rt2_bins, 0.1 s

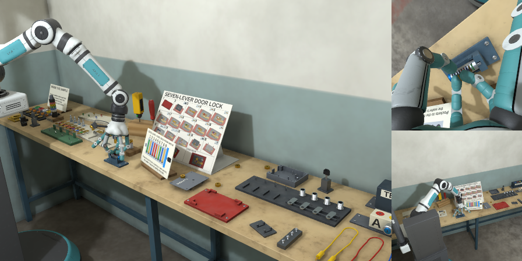R 263 -520 52, -27 5 -96, 95 -17 -28, 10, tips 0 -13 131, 109 -35 133, 8 10 132, -8 11 132, -105 -34 135. Base. Camera -876 -1740 750, 77 53 -35, 55 -83 -5

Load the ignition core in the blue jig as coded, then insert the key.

0 128 128 128 128 128 128 239 128 128 128 128 128 128 128 128 128 128 128 128 128 128 128 128 128 128
